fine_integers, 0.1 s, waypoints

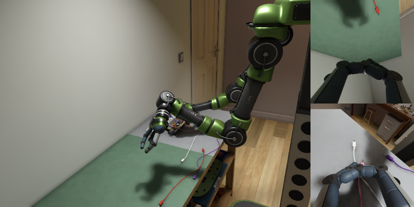R 462 -161 832, -65 -48 -58, -73 61 32, 0, tips 0 -18 146, 12 -22 97, -12 19 147. L 479 494 1039, 28 57 -77, -75 63 19, 0, tips 0 18 145, 12 21 97, -12 -20 147. Base. Camera -52 1223 1624, 50 -78 -39, -85 -52 -7
46153,-16093,83165,10859,-19115,1314,0,0,-1781,14597,1152,-2181,9735,-1151,1937,14658,47898,49424,103937,-10088,23489,5921,0,0,1758,14546,1152,2138,9713,-1151,-1980,14666,0,0,0

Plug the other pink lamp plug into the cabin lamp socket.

45894,-16277,81366,10892,-19152,1323,98,0,-1819,14514,1152,-2120,9696,-1152,2046,14580,47980,49442,103890,-10034,23542,5869,40,0,1810,14562,1151,2138,9784,-1151,-1969,14671,3,31,1
